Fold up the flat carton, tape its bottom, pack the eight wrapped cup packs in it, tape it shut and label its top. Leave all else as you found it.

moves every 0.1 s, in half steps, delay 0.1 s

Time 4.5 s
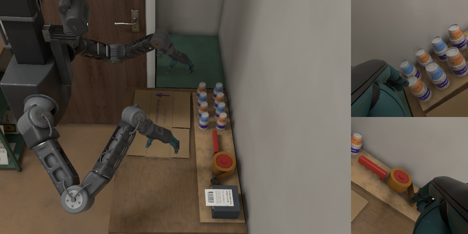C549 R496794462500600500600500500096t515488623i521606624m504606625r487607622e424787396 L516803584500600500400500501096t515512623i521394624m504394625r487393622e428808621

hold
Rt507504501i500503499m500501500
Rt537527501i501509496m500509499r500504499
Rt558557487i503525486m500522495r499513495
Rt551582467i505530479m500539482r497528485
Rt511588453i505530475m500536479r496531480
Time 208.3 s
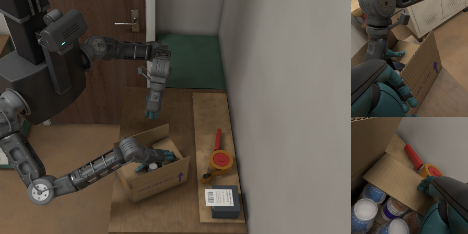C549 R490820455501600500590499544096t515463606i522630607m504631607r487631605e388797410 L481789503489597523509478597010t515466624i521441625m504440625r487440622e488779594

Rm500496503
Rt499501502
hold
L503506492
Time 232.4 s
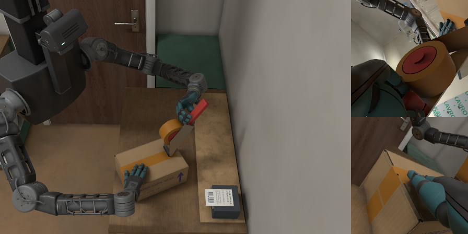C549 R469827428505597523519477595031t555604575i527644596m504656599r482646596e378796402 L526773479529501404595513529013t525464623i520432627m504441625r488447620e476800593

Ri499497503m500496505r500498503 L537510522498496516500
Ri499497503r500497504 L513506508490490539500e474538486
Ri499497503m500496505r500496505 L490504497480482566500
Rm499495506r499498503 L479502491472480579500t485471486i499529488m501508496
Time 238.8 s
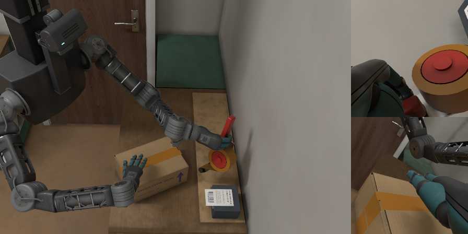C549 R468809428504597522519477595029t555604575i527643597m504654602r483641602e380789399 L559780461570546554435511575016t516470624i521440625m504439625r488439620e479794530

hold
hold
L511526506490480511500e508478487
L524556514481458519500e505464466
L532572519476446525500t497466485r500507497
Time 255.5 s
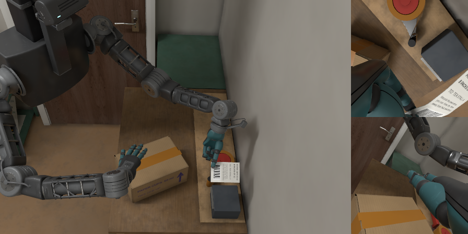C549 R468780421506597522526477594029t555604575i527643597m504654602r483641602e377762398 L545781431484541410517411457000t515466624i518455624m506456565r490458557e488760520

hold
L500500500
hold
hold
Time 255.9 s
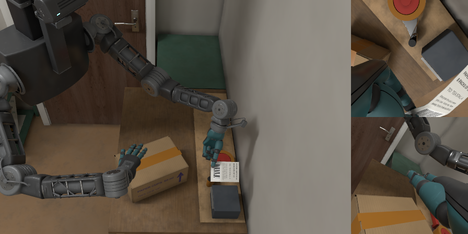C549 R468780421506597522526477594029t555604575i527643597m504654602r483641602e377761399 L545781431484541410517411457000t515466624i518455624m506456565r490458557e488759520

B498499505
B493494518
B487488537
B480483553
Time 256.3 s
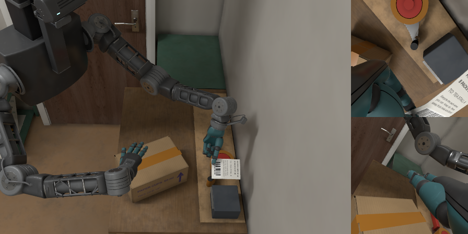C549 R469780424506597522523477595029t555604575i527643597m504654602r483641602e378761399 L546780436487541410518411457000t515466624i518455624m506456565r490458557e487759522

B476482562
B475482562
B478485554
B483490539
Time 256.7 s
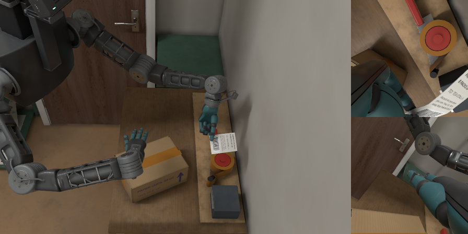C549 R471780441501597523507477597029t555604575i527643597m504654602r483641602e386760400 L545781466502541409525411461000t515466624i518455624m506456565r490458557e474759539

B491496521
B494498514
B490495523
B482491541
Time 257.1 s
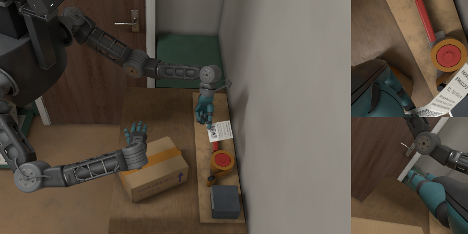C549 R472780448500597523500477597029t555604575i527643597m504654602r483641602e390761402 L544780478508540409527411463000t515466624i518455624m506456565r490458557e466759548

B474488556
B471488561
B472489558
B477493546
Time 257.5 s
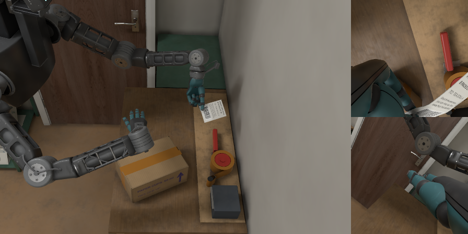C549 R470780466496597523485477596029t555604575i527643597m504654602r483641602e396760407 L536781506522541411533411467000t515466624i518455624m506456565r490458557e451759562

B486497527
hold
hold
hold
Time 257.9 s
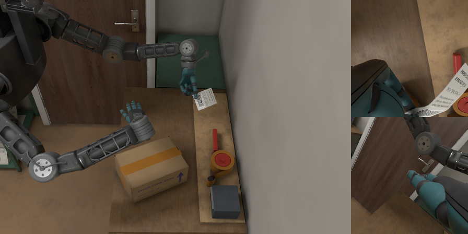C549 R468780474495597522479477595029t555604575i527643597m504654602r483641602e399760412 L531781519528541413535411470000t515466624i518455624m506456565r490458557e440759571

hold
hold
hold
hold
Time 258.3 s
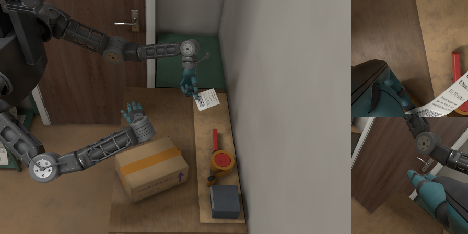C549 R468780474495597522479477595029t555604575i527643597m504654602r483641602e399760412 L532780518528541413535411470000t515466624i518455624m506456565r490458557e440759570

hold
R512512471500510500500 L465510465503504490500e478544515
R526526445500520500500 L428520427507508481500e459574534
R531534428500524500500 L400534398507512477500t503494499i500505498e448584535
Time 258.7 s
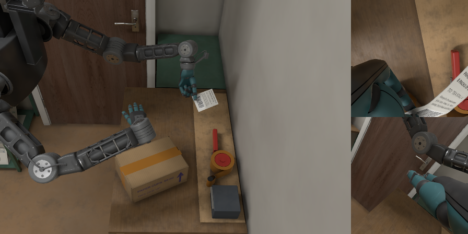C549 R470781471496597522483477596029t555604575i527643597m504654602r483641602e398761411 L528781515528541413530410468000t515466624i518455624m506456565r490458557e439761571

R530534430502524500500 L399532400507512477500t503493498i500506497m500500499e451570515
R534532430502524500500 L403530403507514477500t503491498i501507497r500499499e452562497
R535530428500526500500 L405528401507514477500t503490497i501509496
R532532430498526500500 L405528403507512477500t503489497i502510496m500499499
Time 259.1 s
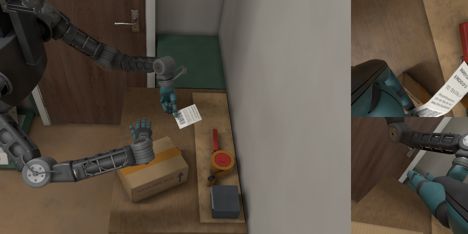C549 R477788456500597524500476597029t555604575i527643597m504654602r483641602e395761407 L507788495528541413512409461000t516466624i518455624m506456564r490457557e429776575

R532532432500524498500 L405528405507512477500t503488496i502512495
R532532432500524498500 L405528403507512477500r500500499
R532532430500524500500 L407530404507512477500t503487496m500500499e467526475
R532532430500526500500 L407528404507512477500e472522474
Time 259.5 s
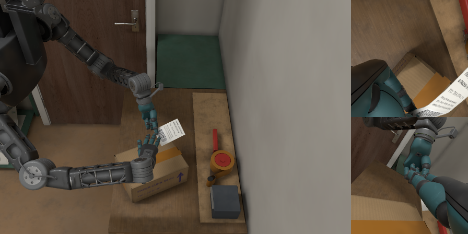C549 R483795442504597524517476596029t555604575i527643597m504654602r483641602e393761405 L487794475527541413493410456000t516466624i519456623m506455563r490457556e420785571

R532528436500524500500 L412526410507512477500t503488496i501509496e474518470
R520520458500516500500 L442518441504508484500t503487496i501510495e481510477
L477506476t503491497i501506497
Lt503493498i501505498
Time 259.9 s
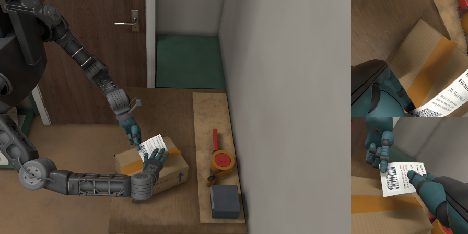C549 R488799431507597524530475592029t555604575i527643597m504654602r483641602e393760405 L472798460527540413478414454000t516466624i518456623m506455563r490457556e415789565

Lt502495499i500503499m500500501r500500501
Li500504498
Lm500501502r500501502
L502502500
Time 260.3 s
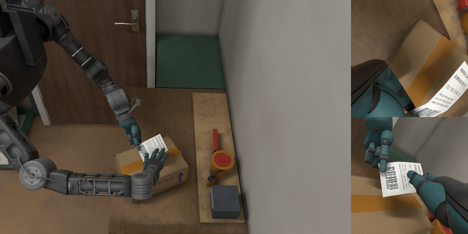C549 R488799431507597523530476592029t555604575i527643597m504654602r483641602e393760405 L472798460527540413478414454000t516466624i518455624m506455563r490457556e414789565

R498500500
L500502500
hold
hold
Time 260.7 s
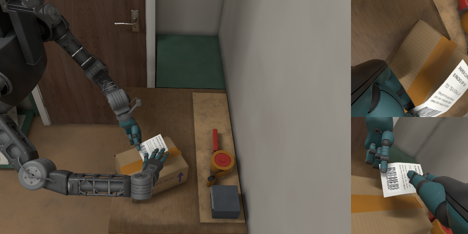C549 R488799431507597523530476592029t555604575i527643597m504654602r483641602e393761405 L473798460527540413479414454000t516466624i518454624m506456565r490458558e414789565

L500500500
R494516513 L501512496
R483544534 L504536488
R475568547 L505556482
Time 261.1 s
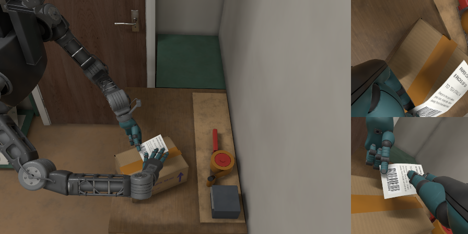C549 R488801433507597523530476592029t555604575i527643597m504654602r483641602e392761405 L473800460527540413478414454000t516466624i518454624m506456565r490458558e414789565

R476576543 L505562482
R485572530 L504546484
R494570515 L503524492
R497562506
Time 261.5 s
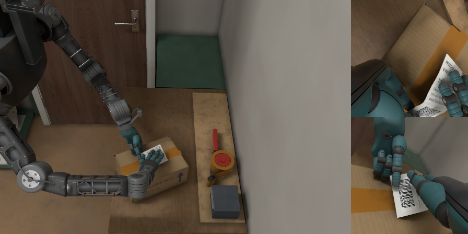C549 R484816440507597523530476592029t555604575i527643597m504654602r483641602e388769407 L474810456527540413479414454000t516466624i518454624m506456565r490458558e412790563

R498554502
R498546500
R500542500t502499501 Lt501496499i501508497
R498534500 Lt499495498i502512495
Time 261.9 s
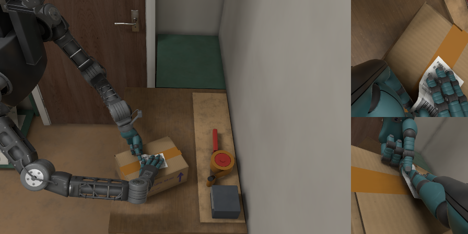C549 R484826441507597525530474592028t554606572i527643596m504654602r483642601e389772411 L474811457527541413479414453000t516464624i517450625m506456564r490458558e411790563

Ri500500501m500499501r499502497 Lt499495498i503515494m500499499r500499499
R495520503t502497503m500498501r498501498 Lt498494497i503517493
Rr498501498 L502494498t498492498i503517493
Ri500497503r498501498 Lt498491497i501519492r500500499
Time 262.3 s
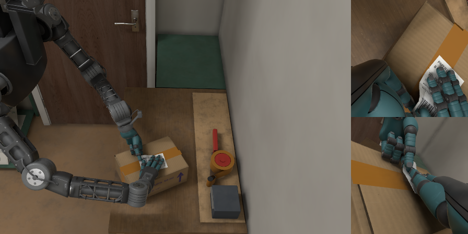C549 R484827440508596527530472591029t554606572i527645595m505655600r484645598e390772412 L473812457527541413479414453000t517464623i519449626m506456563r490457557e411790563

Rt502497504r498501498 Lt500495499i501509497
Rt503496505m499499501r498501498 L500492498t500501500i501501500r500500501
Ri500497503r497501497 L500490498t500503500i501498500r500500501
R498516502490500501500t503496505i500497504r497501497 L499490496t499505500i500495500
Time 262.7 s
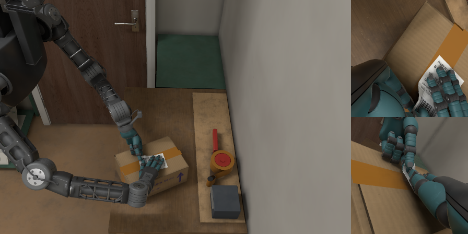C549 R484828441508596527530472591030t555604573i527644595m504655599r483645597e390772412 L473811457527541413479414453000t518464624i517447626m506455563r490457557e411790563

Rr498501497 L493492495t499507500i501492499m500501503r500501502
R496514501m500499503r498501497 L486494496t498508500i499491497m500501506r500501505e502500502
Rt501498502i499497504m500498503r498502495 L477494495t499505501i499493496m500502507r500501505
Rt501499501i499497504m500496505r498502495 L469494493t499499501i498497496m500500506r500501505
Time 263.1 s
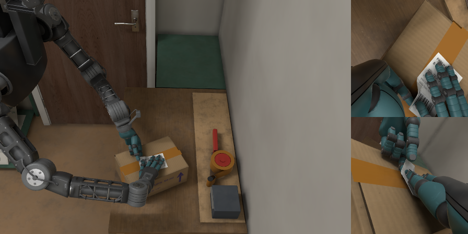C549 R484828441509596526530472591033t556603576i527645595m504657598r482647596e389773412 L472810456527540413478414454012t516472624i517433626m506456567r490458560e411790563

Rt501499501i498496504m499494507r498503494 L454492493t499496500i498501497m500500505r500501504
Rm498493508r498503493 L443484500i498505498r500501503
Rt500501500 L441470518t500517500i497488498m500500502
Rt498502498i497495505m496492510r501501498 L447456543t500522500i497483497m500500501e491512537
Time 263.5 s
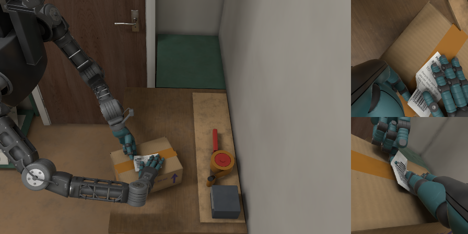C549 R484828441509596526528472592034t557602577i528645595m507656598r481648594e389773412 L466808455528540413478414453014t515470624i516425624m506457573r490459565e409792563

R500502500500502502500t498502498i497495506m495492510r502500501e503494494 L457448562i498485498r500500501
R502490502510502499500t500501499 L467444572i501495502
R498478500512502498500t499501499i498495506m496493508r501500500 L474436571i502503503
R487474494t500500499i499499501m497495505r500499502 L475426571
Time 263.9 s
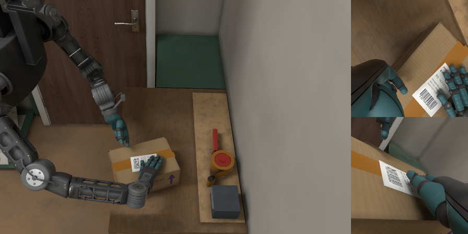C549 R484827442510594532528467590027t556603575i526641600m503650606r482648594e389772411 L456796468527540413478414454043t515491624i514410624m506457574r490460566e408794572

R470478484i501503497m501503496r500498502 L479428564e510494532
R453492473m502505494r500499501 L483444550502500500500
R455508475i501503497 L489466531i500501500
R474522486r500501498 L496486514
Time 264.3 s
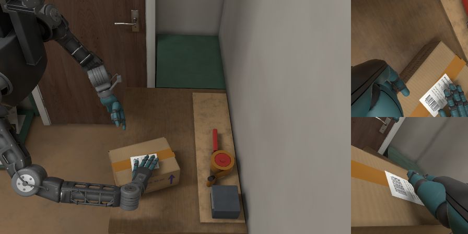C549 R477824438511594533529466589029t556604574i526643598m504652604r482644599e382774406 L453783480527540413478414453042t515492624i515414625m506457574r490460566e409794578

R494532497
R502540502r500502497
R500534500r500503497
R498524500i501501499
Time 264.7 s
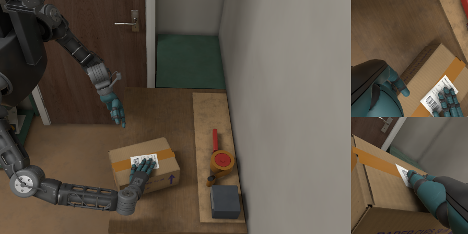C549 R475829437511594533529465589030t556603574i526644597m504654601r483644599e380776406 L452782480527541413478414453041t515492624i515414625m506457574r490460566e409793579

R498504502r499500500
R498478502r498499500
R494462499m500496505
R489462494r500498501
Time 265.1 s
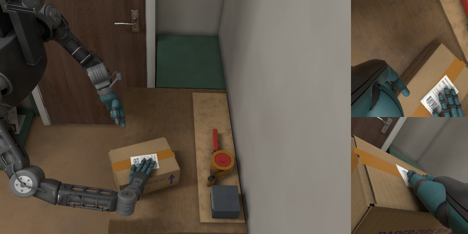C549 R475828437511594534528465589031t556603574i527645595m504654602r482646596e380776406 L452782481527541413479414453041t515492624i515414625m506457574r490460566e409793579

R478476487i500500499m500499500
R464492481m500501499
R466508481r500500501
R481522489i500501498r500500501
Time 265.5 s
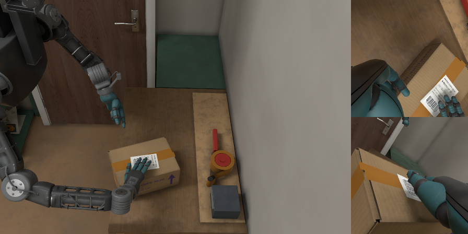C549 R469824434510594532529466590030t556603574i527643598m504653602r482645597e374775402 L452782480527541413478414453041t515492624i515414625m506457574r490460566e409793579

R496534499i500501498
R502540502i500501498
R500534502i500502497
R498524500m500499500
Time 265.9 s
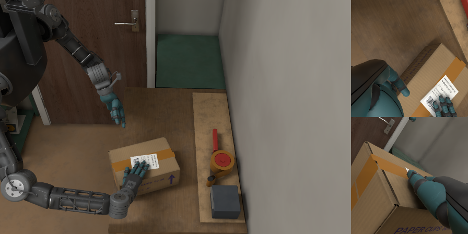C549 R469829434511594534528465589031t556603574i527644597m505655600r483646596e373777403 L452782480527541413478414453041t515492624i515414625m506457574r490460566e409793579

R498506502i499499501m500498503e499494494
R498482502i499496504
R498458500i499498501m499496504r500497503
R500440500i500500498m500498502r500499501
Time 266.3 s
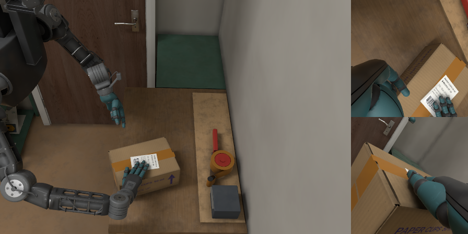C549 R468828434511593534528464589029t556603574i526641600m505654602r482645597e373776402 L452782480527541413479414453041t515492624i515414625m506457574r490460566e409793579

R500424486496500501500m500500499
R497414463493500503500m500501499r500501499
R493414440492500503500
R491424422490500503500
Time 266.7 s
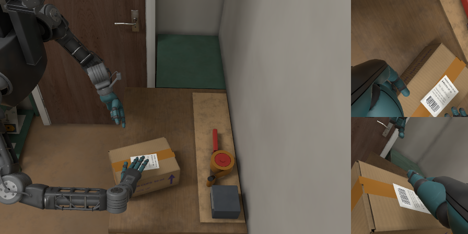C549 R468812429509595530529468590028t556603574i526641600m504653602r482645598e371772397 L452782480527541413478414453041t515492624i515414625m506457574r490460566e409793579

R488432413492500503500
R489436411492500503500e500454470
R490450430493500503500
R495474463
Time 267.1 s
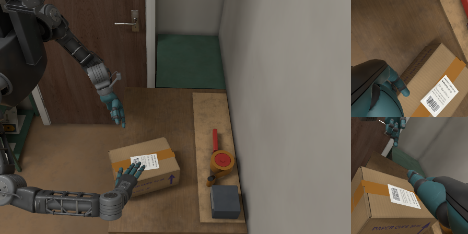C549 R465798412508597524529475592028t556603574i526641600m504653602r482645597e370763391 L452782480527541413478414453041t515492624i515414625m506457574r490460566e409793579

R499496492
hold
hold
hold
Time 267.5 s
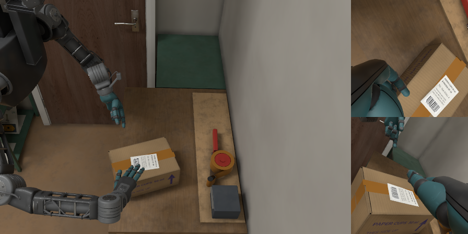C549 R465797409507597524530475592028t556603574i526641600m504653602r482645597e371761389 L452782480527541413479414453041t515492624i515414625m506457574r490460566e409793579

R470464528489504517500
R439432556479508533500
R419420571472514540500
R412436574472518542500
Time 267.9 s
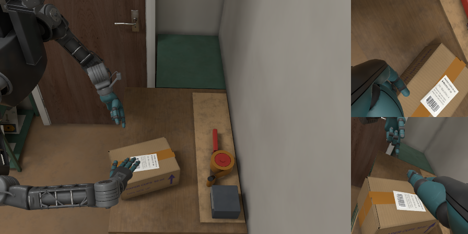C549 R457788416494599514536489593028t556603574i526641600m504653602r482645597e367758386 L452782480527541413478414453041t515492624i515414625m506457574r490460566e409793579

R406466577468526542500
R404494575464534537500
R405522569461544529500
R410542562463550521500
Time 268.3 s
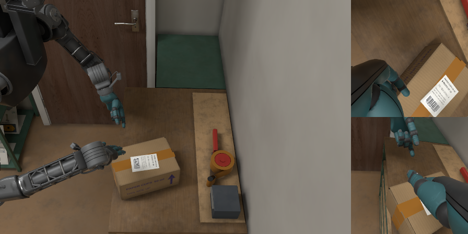C549 R437783431468595495552522582028t556603574i526641600m504653602r482645597e361751382 L452782480527541413479414453041t515492624i515414625m506457574r490460566e409793579

R418564553468554512500
R427582544471556502500
R439602533476556497500
R450618527483552493500
